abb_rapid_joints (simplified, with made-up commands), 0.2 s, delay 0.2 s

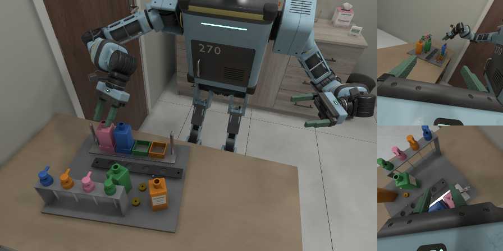R joints 73 56 -57 120 -143 89 71, 532 -318 991, 60 -19 -78, -30 -95 1, 46. L joints -4 36 36 122 -54 77 -59, 331 323 1052, 38 -92 -7, -92 -39 8, 110. Torso joints 469. Base. Camera 1041 139 1560, -70 -20 -69, -30 95 3
T_ROB_R: MoveAbsJ [73.0,56.4,-57.5,120.1,-142.7,89.0,70.6], v10, fine, tool0;
T_ROB_R: g_MoveTo 45.9;
T_ROB_L: MoveAbsJ [-3.6,36.3,36.1,121.6,-54.1,76.8,-59.4], v10, fine, tool0;
T_ROB_L: g_MoveTo 110.0;
Set_torso [468.6];
Set_base [0.0,0.0,0.0];

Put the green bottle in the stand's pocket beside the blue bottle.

T_ROB_R: MoveAbsJ [75.3,54.1,-57.6,113.4,-136.9,77.3,53.0], v150, fine, tool0;
Set_base [-0.1,-0.2,0.0];
